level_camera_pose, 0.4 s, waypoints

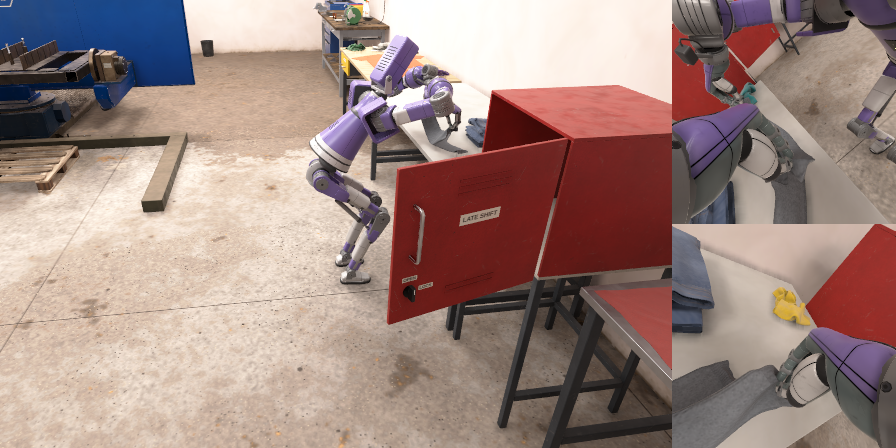R 590 776 2369, 0 100 0, 84 0 -54, 0, tips 15 42 122, 20 57 125, 4 56 125, -12 53 122. L 505 775 2625, 1 100 -1, 1 1 100, 0, tips 15 -43 123, 21 -55 125, 4 -54 124, -12 -51 122. Base. Camera 1742, 0 50 87, 100 0 0
R648694842500600500584500446000t500500500i500500500m500500500r500500500 L626694906501600499501501600000t500500500i500500500m500500500r500500500 B500500500

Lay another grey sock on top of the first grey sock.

R641700854499600500569501428000t501510496i500491497m500497499 L630700922500600500525500597000t501488495i499510496m500501500r500499500
